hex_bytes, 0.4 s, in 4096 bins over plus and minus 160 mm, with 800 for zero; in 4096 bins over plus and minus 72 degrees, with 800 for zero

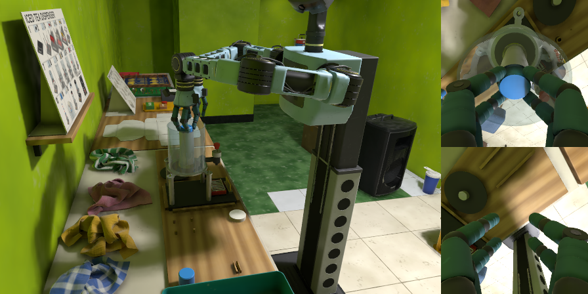R -98 461 1420, 0 100 0, 46 0 89, 36, tips 19 -26 132, 19 26 131, -19 26 131, -19 -26 131. L -113 403 1099, 0 100 -1, 46 0 89, 19, tips 19 18 130, 19 -18 130, -19 -18 131, -19 19 130. Base. Camera 1484, 1 40 92, 100 -2 0

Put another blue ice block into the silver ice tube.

800800800800800800ADA8008008008008008008008008008008008007FB8027BA800800800BC380F8D08388006E88558006E0857800927862800800800
